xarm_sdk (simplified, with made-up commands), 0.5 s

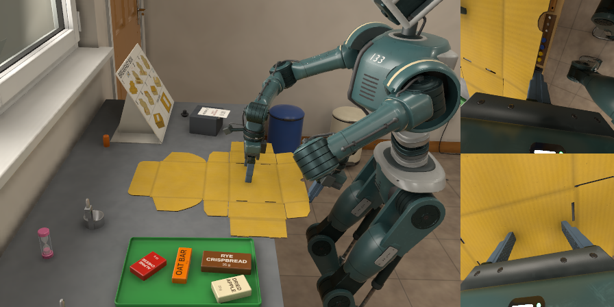R 439 -46 16, 7 -1 -100, 0 -100 1, 94. L 254 89 5, 40 -1 -92, -92 1 -40, 0. Base. Camera 532 1256 761, -2 -89 -46, -100 0 4
right.set_servo_cartesian([439.1, -45.5, 15.7, 179.5, -4.3, -0.2])
right.set_gripper_position(725)
left.set_servo_cartesian([254.2, 89.3, 5.1, -156.4, -0.2, -90.7])
left.set_gripper_position(0)
base.move(0.0, 0.0, 0.0)

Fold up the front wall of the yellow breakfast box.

right.set_servo_cartesian([438.9, -46.3, 6.2, 178.5, -4.2, -0.3])
right.set_gripper_position(731)
left.set_servo_cartesian([288.9, 88.5, 57.5, -161.6, -2.0, -91.1])
base.move(0.0, 0.2, 0.0)
